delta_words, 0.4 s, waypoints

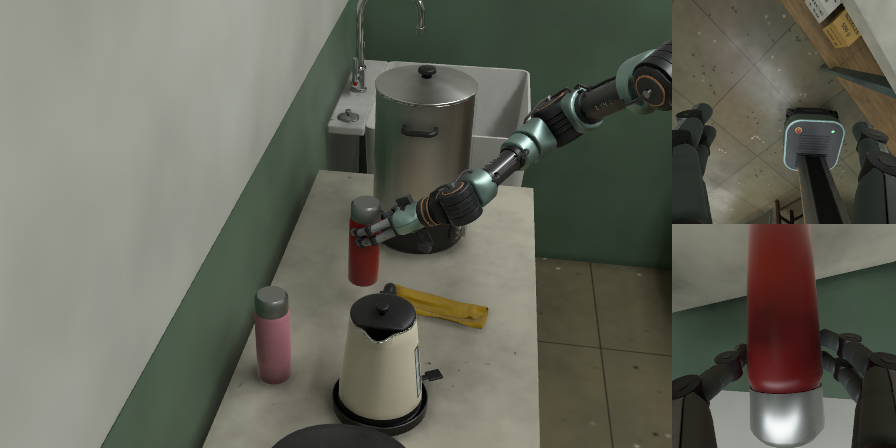R 69 973 1579, -75 50 42, -49 0 -87, 60, tips 0 -39 145, 12 39 146, -12 38 147. L 472 1035 785, 0 100 0, -57 0 82, 126, tips 0 75 145, 12 -74 147, -12 -74 147. Camera 1161, 0 52 85, 100 0 0

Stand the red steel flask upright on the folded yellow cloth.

R right 84 up 1 near 13 ccw 2 close 14t500536489i500470493m500470493 L right 0 tipaway 0
